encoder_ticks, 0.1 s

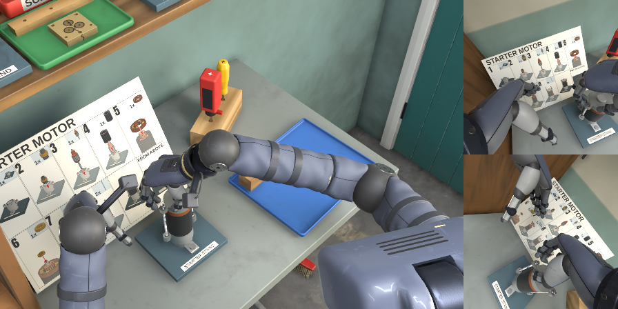R joints 69 12 -61 85 52 -73 18, 600 65 181, 6 2 -100, 72 70 5, 24, tips 15 25 123, 24 64 126, 6 65 125, -10 40 66, -22 39 59. L joints 41 23 -15 109 31 -97 48, 595 182 208, 9 -38 -92, -97 -24 0, 96, tips 15 12 123, 21 -106 124, 4 -106 125, -13 -107 122, -28 -104 102. Torso joints 735. Base. Camera -82 304 1145, 57 -33 -75, -49 -87 1
2833,2185,1352,3019,2639,1215,2258,24,15,25,123,24,64,126,6,65,125,-10,40,66,-22,39,59,2513,2313,1873,3293,2403,939,2596,96,15,12,123,21,-106,124,4,-106,125,-13,-107,122,-28,-104,102,735,0,0,2048

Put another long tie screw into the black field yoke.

2841,2183,1357,3020,2644,1208,2258,25,16,24,124,24,64,126,6,65,126,-10,40,66,-21,40,59,2513,2313,1873,3293,2403,939,2596,96,15,12,123,21,-106,124,4,-106,125,-13,-107,122,-28,-104,102,735,0,0,2048
